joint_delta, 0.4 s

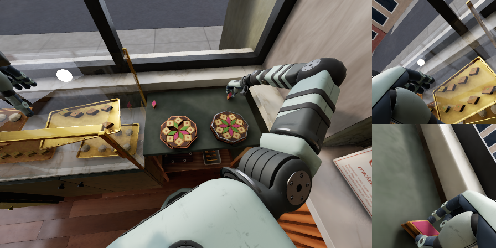R joints 129 65 -3 73 -4 -24 -72, 484 -559 20, 0 0 -100, 98 19 0, 11, tips 13 21 104, 13 53 105, 6 36 61, -8 34 54. L joints 163 30 54 105 66 -26 -20, 471 165 393, 0 0 -100, -100 0 0, 81, tips 13 10 103, 18 -89 104, 3 -89 105, -11 -90 102. Torso joints 836. Base. Head -30 58. Camera 114 -37 615, 46 -26 -85, -50 -87 0

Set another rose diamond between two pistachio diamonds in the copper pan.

R639493438587566522479489t501507499i501495500m500500497r500500498 L499501500502499502501500 T501 B500500500
